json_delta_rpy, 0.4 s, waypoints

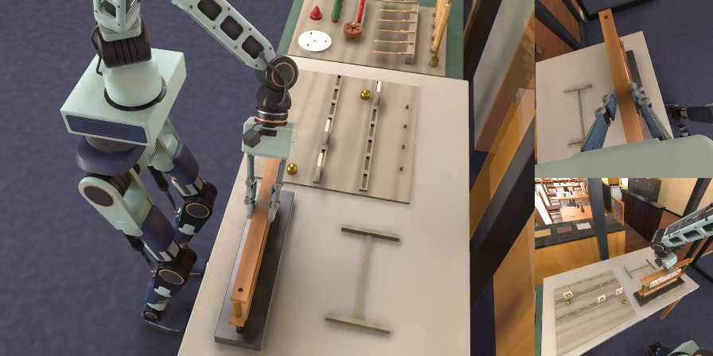R 407 -278 218, 1 -53 -85, -100 -2 -1, 29. Base. Camera 565 -934 1145, -14 62 -77, 98 22 0

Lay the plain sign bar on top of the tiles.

{"arm": {"position": {"x": -9.9, "y": 2.8, "z": -11.4}, "rotation": {"roll": 0.4, "pitch": 0.6, "yaw": 0.0}, "grip": 0.01}}
